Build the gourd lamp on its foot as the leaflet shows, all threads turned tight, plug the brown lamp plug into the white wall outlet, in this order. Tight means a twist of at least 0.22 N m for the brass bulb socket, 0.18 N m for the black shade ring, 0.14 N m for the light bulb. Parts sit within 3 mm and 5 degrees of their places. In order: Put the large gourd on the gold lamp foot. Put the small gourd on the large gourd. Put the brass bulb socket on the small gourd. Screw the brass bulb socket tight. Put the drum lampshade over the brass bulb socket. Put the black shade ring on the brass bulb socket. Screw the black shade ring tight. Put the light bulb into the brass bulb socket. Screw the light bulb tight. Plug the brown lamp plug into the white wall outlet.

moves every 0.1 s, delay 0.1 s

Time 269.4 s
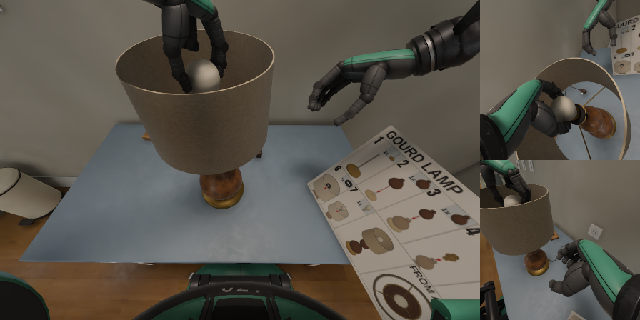C553 R545549319453582467443500582047t515516624i521578625m504578625r487578622l473580610e626530247 L484533318499600500433500426052t515486624i524419625m506420625r490458556l478459551e392498265 E500545

L498501502500553499500
L499500502500553499500
L499501502499554499500e520514529
L499501502498554499500
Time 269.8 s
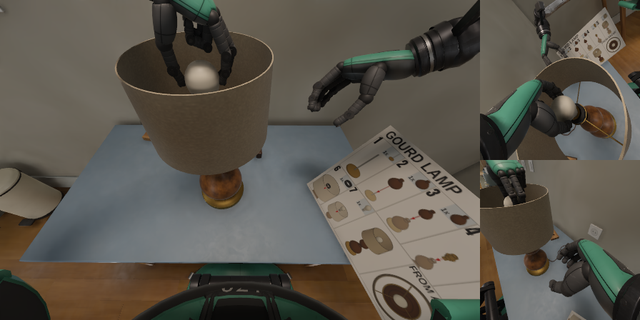C553 R545549319453582467443500582047t515516624i521578625m504578625r487578622l473580610e626530247 L484533318499600501400499492052t518486624i524418625m506420625r490458556l478459551e392507272 E500545

L499500501498541499500t495483497r500499500
L499500500499521499500t490484497i500512499
hold
hold
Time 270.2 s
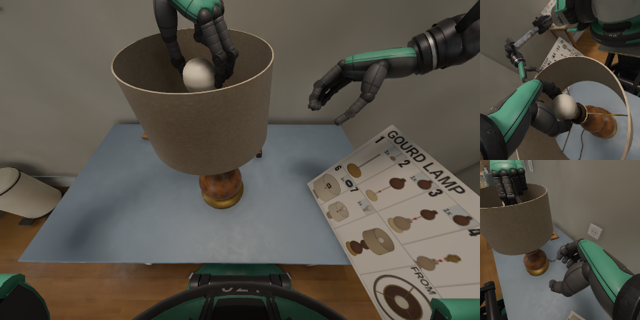C553 R545549318453582467442500582047t515516624i521578625m504578625r487578622l473580610e626530246 L484533318501600501407500537049t517484624i524418625m505421625r490457556l478459551e400510280 E500545

hold
L498499498499503501500
L498499497499506501500t495486498
L498499496499511500500
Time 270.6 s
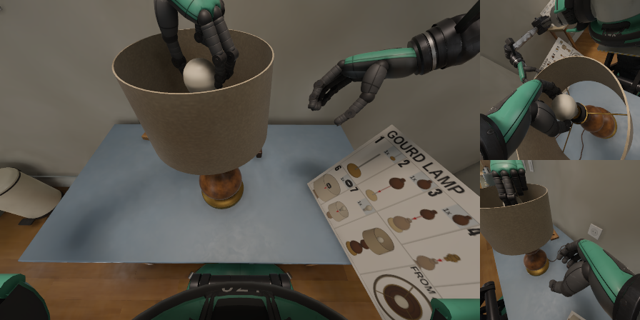C553 R545549318453582467442500582047t515516624i521578625m504578625r487578622l473580610e626530246 L484533319500600501408500539049t516484624i524417625m505421625r490457556l478459551e401510281 E500545

L497499495499514500500e508500506
L497499496499511500500e507499505
Le503499502
Lt494487498i499514499
